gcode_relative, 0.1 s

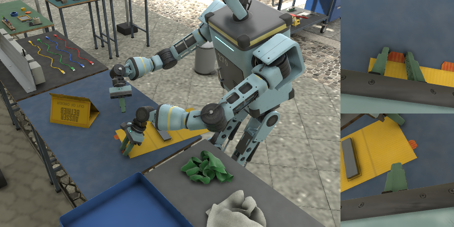R 617 -121 883, 11 76 -64, 99 -15 -1, 0. L 674 96 816, 56 4 -83, 7 -100 0, 35. Base. Camera 845 1122 1792, -29 -75 -60, -93 36 0

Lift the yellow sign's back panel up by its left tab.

T2 G91 G1 X-0.1 Y-0.1 Z2.0 A0.1 B-0.1 C0.0 S24.0
